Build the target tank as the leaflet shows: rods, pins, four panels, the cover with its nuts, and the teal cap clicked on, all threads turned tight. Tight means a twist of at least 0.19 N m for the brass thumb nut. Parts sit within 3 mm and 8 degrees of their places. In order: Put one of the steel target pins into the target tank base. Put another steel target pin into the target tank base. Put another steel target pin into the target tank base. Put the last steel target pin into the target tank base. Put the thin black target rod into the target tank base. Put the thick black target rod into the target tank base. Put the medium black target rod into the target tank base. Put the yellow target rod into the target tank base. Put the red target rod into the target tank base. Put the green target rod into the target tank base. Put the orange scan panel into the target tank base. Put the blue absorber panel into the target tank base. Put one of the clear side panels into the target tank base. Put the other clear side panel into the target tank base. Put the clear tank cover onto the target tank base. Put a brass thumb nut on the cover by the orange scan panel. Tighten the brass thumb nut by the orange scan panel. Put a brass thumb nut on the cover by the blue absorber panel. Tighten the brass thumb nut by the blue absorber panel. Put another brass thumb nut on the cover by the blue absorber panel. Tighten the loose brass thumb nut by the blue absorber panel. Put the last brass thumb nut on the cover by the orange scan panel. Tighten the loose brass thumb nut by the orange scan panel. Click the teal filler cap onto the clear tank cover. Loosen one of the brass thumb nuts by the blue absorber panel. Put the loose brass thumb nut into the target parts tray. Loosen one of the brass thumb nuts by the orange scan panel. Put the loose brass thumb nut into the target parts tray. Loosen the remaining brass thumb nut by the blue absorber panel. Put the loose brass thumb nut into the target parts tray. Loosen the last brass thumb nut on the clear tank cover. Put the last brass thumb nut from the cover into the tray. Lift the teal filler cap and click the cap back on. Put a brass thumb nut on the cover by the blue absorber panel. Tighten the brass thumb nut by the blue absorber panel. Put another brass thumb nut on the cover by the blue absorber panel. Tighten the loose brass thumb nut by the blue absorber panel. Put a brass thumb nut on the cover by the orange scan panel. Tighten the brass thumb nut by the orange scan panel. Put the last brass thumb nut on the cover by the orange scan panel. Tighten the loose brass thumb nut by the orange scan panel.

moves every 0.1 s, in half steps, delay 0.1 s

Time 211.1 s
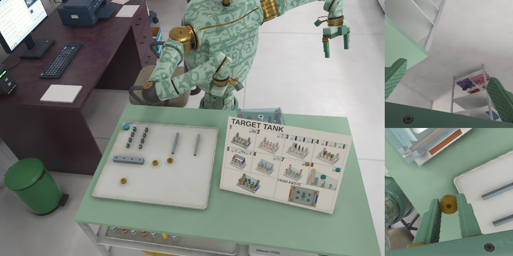C547 R515728492498600500466499406022e445694481 L651710550519592466587500549110e651675640

R564500519501466498500e566496483
R565498517501480498500e567492485
R563500516
R547506513
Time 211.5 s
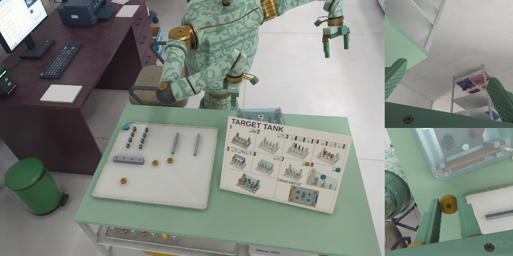C547 R529728496498600500485500401022e460692477 L651710550519592466587500549110e651675640

R525512508
R509510504
hold
R500500500500500500500
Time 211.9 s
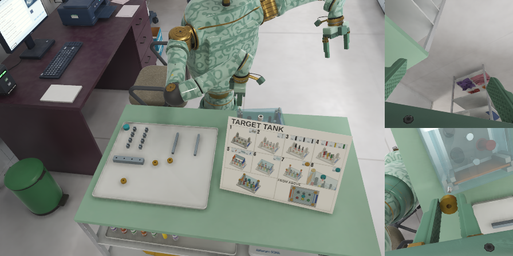C547 R534730497499600500484500401022e467694477 L651710550519592466587500549110e651675640

hold
hold
R498512499
R498526499
R500532500502500501500
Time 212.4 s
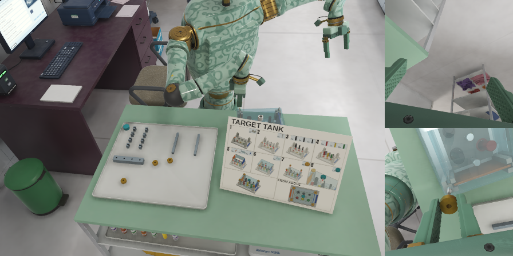C547 R534732497499600500484500401022e467695477 L651710550519592466587500549110e651675640

R500532500
R500524500
R498514499
R498506499
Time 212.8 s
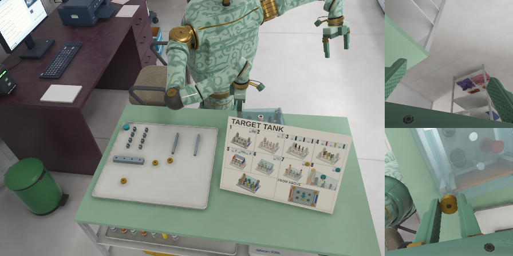C547 R534738497498600501485501401022e467700478 L651710550519592466587500549110e651675640

R500502500
hold
hold
R499502502
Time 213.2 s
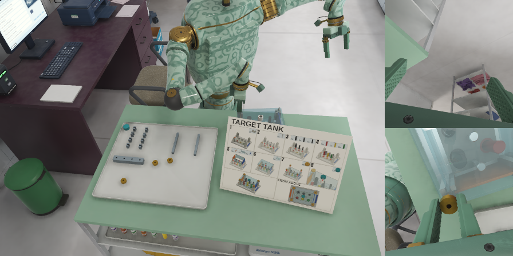C547 R534739497498600501484501401022e467701478 L651710550519592466587500549110e651675640

R499504502
R499504502
R500502500500508500500
R500502500500546500500
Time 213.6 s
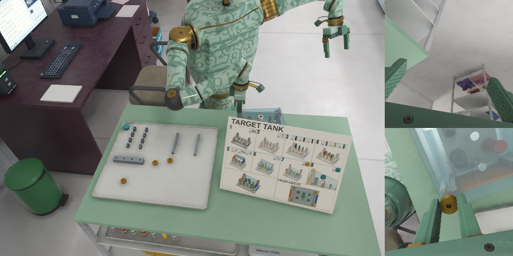C547 R534740497498600501484500401022e467702479 L651710550519592466587500549110e651675640

R498502499500586500500e493480495
R498502499500604500500
R498502499500610500500
R498502499500610500500
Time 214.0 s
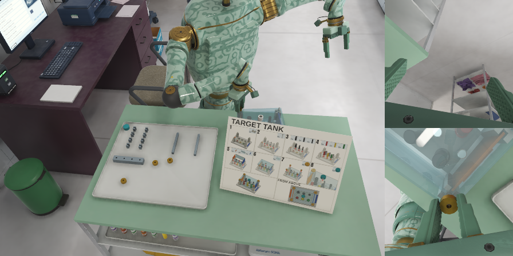C547 R534740497499600501429500430022e465698478 L651710550519592466587500549110e651675640

R500502500500610500500e497474497
R500502500502610501500
R500502500502610501500
R500502500500610500500
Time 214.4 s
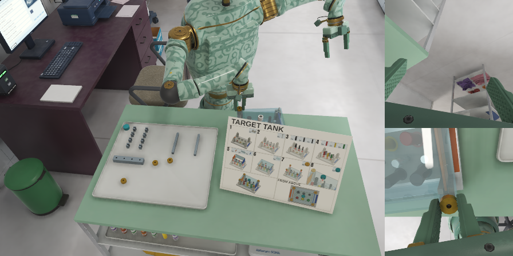C547 R534740497500600500400500505022e464691477 L651710550519592466587500549110e651675640

R500502500500608500500
R500502500500610500500
R500502500500610500500e501478498
R500502500500608500500
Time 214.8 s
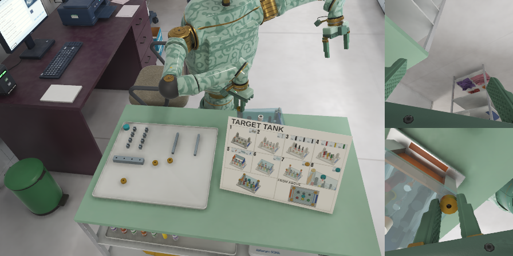C547 R533740497500600499435501576022e464684476 L651710550519592466587500549110e651675640

R500502500500608500500
R500502500500610500500
R500502500500610500500
R500502500500610500500
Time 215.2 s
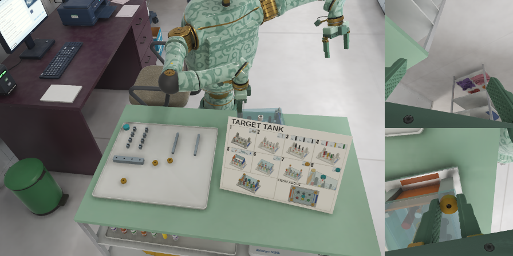C547 R533740497499600498511502599022e465678476 L651710550519592466587500549110e651675640

R500502500500610500500
R500502500500610500500e504476502
R500502500500610500500
R500502500500610500500
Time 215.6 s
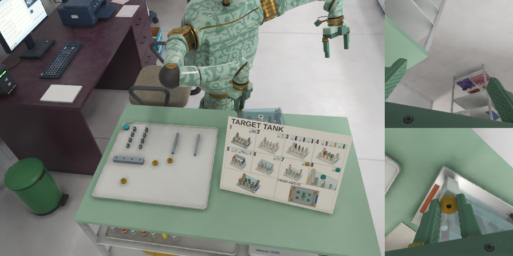C547 R533740497498600498581503559022e466671476 L651710550519592466587500549110e651675640

R500502500500606500500
R500502500500596500500
R500502500500578500500
R500502500500544500500
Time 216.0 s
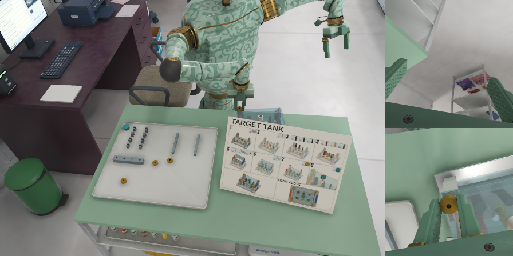C547 R533740497497600499599503489022e468665477 L651710550519592466587500549110e651675640

R500502500500516500500
hold
hold
R500502500500498500514
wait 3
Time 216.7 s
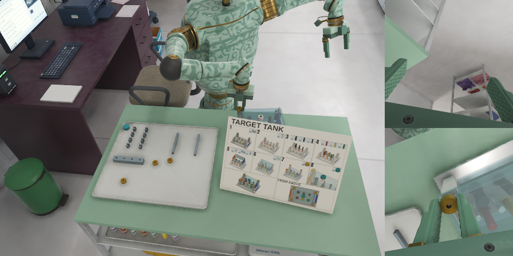C547 R533740497497600500597503475022e468663478 L651710550519592466587500549110e651675640

hold
R500500500
R500498500498474499500
R500496500498430499500e493526495
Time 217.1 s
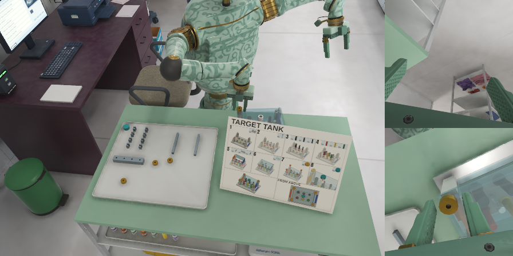C547 R533740497497600500597503476036e468663478 L651710550519592466587500549110e651675640

R498498499500400500500
R498500499500392500500
R500500500500390500500
R501500503500388500500
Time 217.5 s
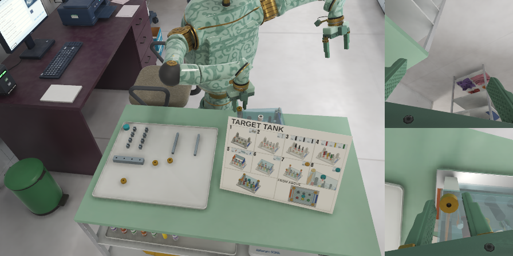C547 R533740496498600498592502539036e467669477 L651710550519592466587500549110e651675640

R500500500499388502500
R498500499499390502500
R500500500500390500500
R499500502500390500500
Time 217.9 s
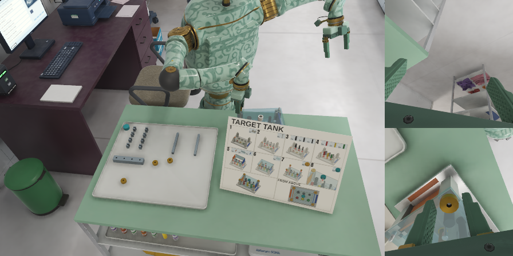C547 R533740496498600498533502594036e466675476 L651710550519592466587500549110e651675640

R499500502500388500500
R500498500500390500500e496536500
R500500500500388500500
R499500502500390500500
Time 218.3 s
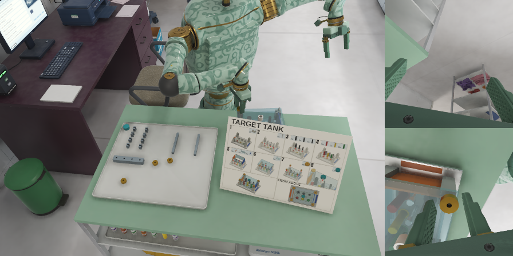C547 R534740497500600499452501588036e465682476 L651710550519592466587500549110e651675640

R499500502500390500500
R500500500498390499500
R500500500498388499500
R499500502500388500500e503534503
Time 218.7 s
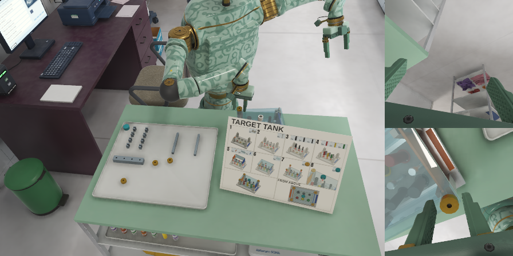C547 R534740497500600500403500524036e464688476 L651710550519592466587500549110e651675640

R499500502500388500500
R499500502500390500500
R499498502500390500500
R499500502500390500500e508534508
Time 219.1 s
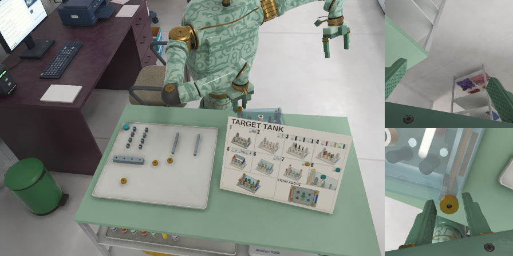C547 R534740497499600501417500444036e465695477 L651710550519592466587500549110e651675640

R500500500500392500500
R500500500500396500500
R499500502500404500500e509530508
R498500499500416500500
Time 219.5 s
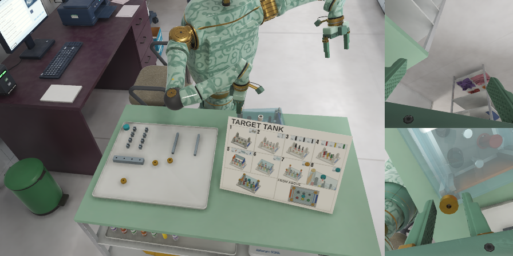C547 R534740497498600501484501401036e467702479 L651710550519592466587500549110e651675640

R498500499500434500500e504508502
R500498500500454500500
R499498502500472500500
R499498502500488500500
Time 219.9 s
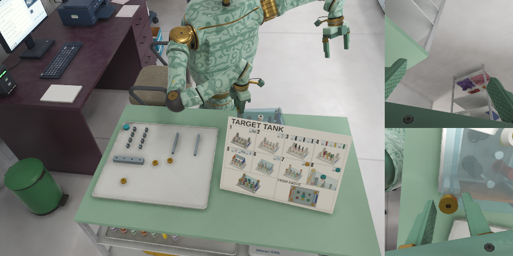C547 R534740497497600501534502406036e468705479 L651710550519592466587500549110e651675640

hold
R500500500
R500500500500500500464
hold
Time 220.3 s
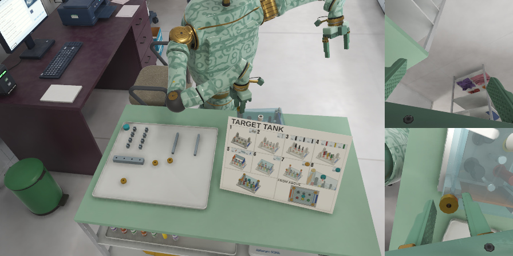C547 R534740497497600501539502408036e468705479 L651710550519592466587500549110e651675640

hold
hold
R500500500500526500500
R500500500498568499500
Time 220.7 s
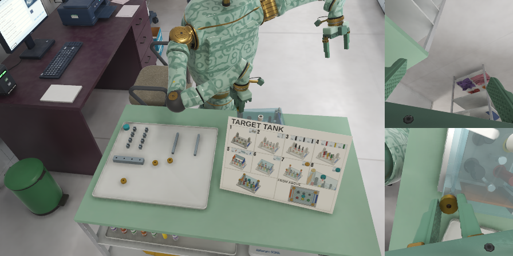C547 R534740497497600501537502407023e468705480 L651710550519592466587500549110e651675640

R498500499498596499500
R498500499500606500500
R498500499500608500500
R498500499500610500500e493470495
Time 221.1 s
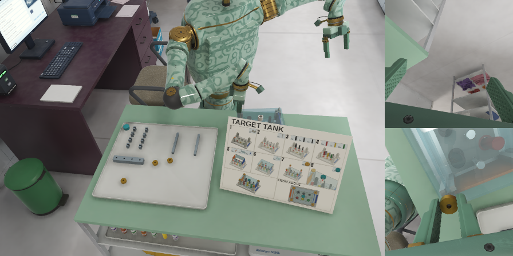C547 R534740497499600501469500405022e466699478 L651710550519592466587500549110e651675640

R498500499500610500500
R498500499500608500500
R500500500500606500500
R500500500500606500500
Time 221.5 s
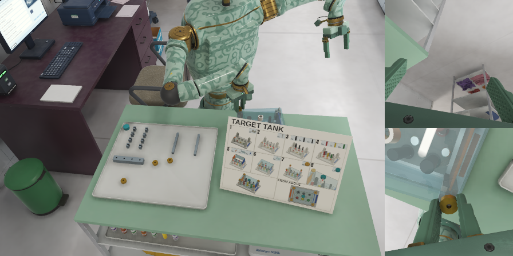C547 R534740497500600500409500458022e464693477 L651710550519592466587500549110e651675640

R500500500500606500500e499476497
R500500500500608500500
R500498500500608500500
R500498500500606500500
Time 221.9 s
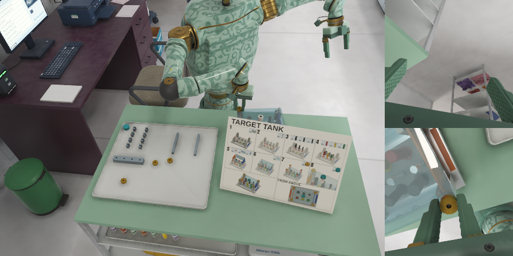C547 R533740497500600499407500536022e464687476 L651710550519592466587500549110e651675640

R500498500500608500500
R500500500500608500500
R500500500500606500500
R500500500500606500500e506478501
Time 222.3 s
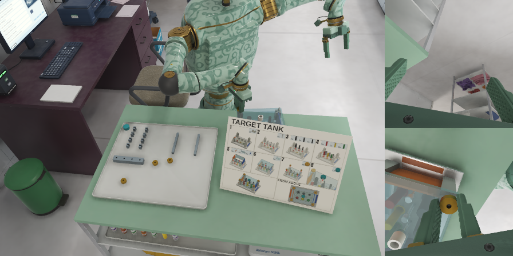C547 R533740497499600499461501592022e465679476 L651710550519592466587500549110e651675640

R500500500500608500500
R500498500500608500500
R500500500498608499500
R500500500498608499500
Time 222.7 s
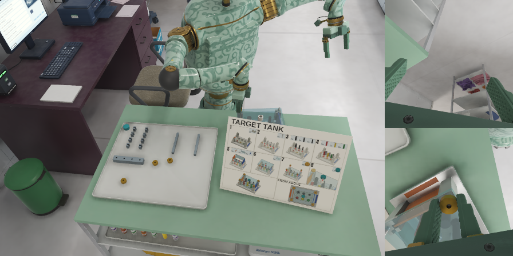C547 R533740497498600498540502592022e466674476 L651710550519592466587500549110e651675640

R500498500500608500500
R500498500500608500500
R500498500500602500500
R500498500500592500500e503480503
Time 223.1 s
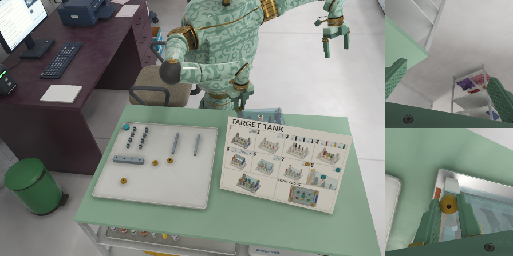C547 R533740497497600499594503535022e468667477 L651710550519592466587500549110e651675640

R500498500498582499500
R500498500498566499500
R500498500500544500500
R500498500500520500500
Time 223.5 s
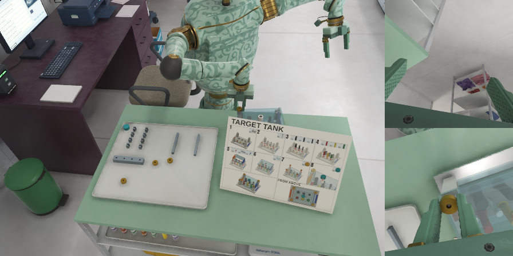C547 R533740497497600499598503480022e469662478 L651710550519592466587500549110e651674640

hold
hold
R500498500500498500513
hold
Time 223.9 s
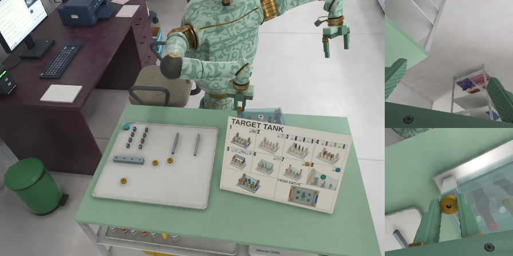C547 R533740497497600499597503475023e469662478 L651710550519592466587500549110e651674640

R498500499500500500500
hold
R499500502500492500500
R499500502500454500500
